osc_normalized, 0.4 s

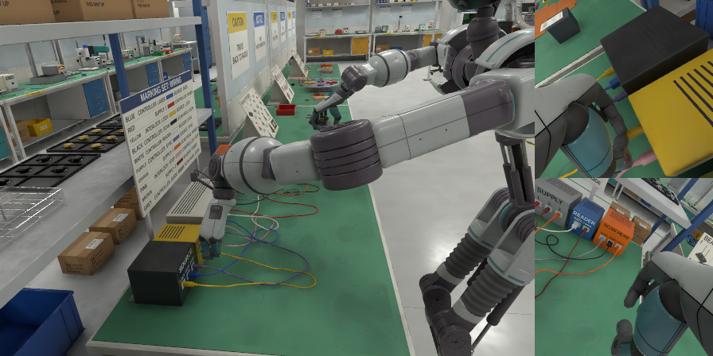R 488 -497 190, 0 0 -100, 99 -17 0, 10, tips 24 36 133, 26 80 135, 9 54 93. L 811 235 46, 8 -17 -98, -2 -99 17, 0, tips 23 -48 134, 28 -67 136, 9 -55 79. Base. Camera 509 1109 675, 14 -90 -40, -99 -13 -5

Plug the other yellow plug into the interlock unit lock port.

[0.000, 0.000, 0.000, 0.000, 0.000, 0.000, 0.82, 0.000, 0.000, 0.000, 0.000, 0.000, 0.000, 0.000, 0.000, 0.000, 0.049, 0.001, -0.001, 0.000, 0.000, 0.000, 1.00, 0.005, -0.020, -0.011, 0.008, 0.018, -0.015, 0.000, -0.006, -0.003, -0.002, 0.000, 0.001]
